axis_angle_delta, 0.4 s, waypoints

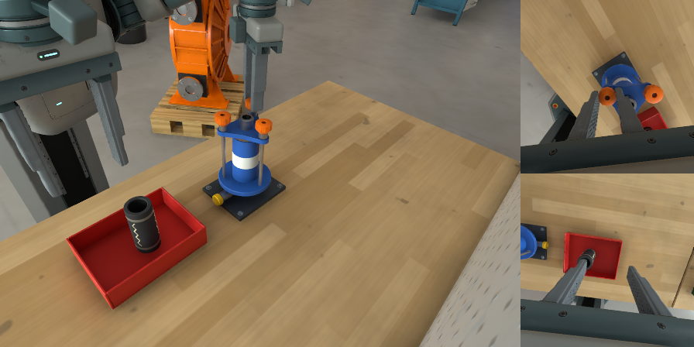R 481 -278 265, 0 0 -100, -33 -94 0, 74. L 548 69 213, 0 0 -100, 72 -70 0, 30. Camera 797 -474 541, -28 69 -66, 91 42 5

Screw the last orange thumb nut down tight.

right position: 0.0 0.0 0.0; rotation: -1.00 -0.05 -0.06 0.1
left position: -0.2 0.0 0.0; rotation: 0.00 -0.01 -1.00 48.6; gripper: 0.0
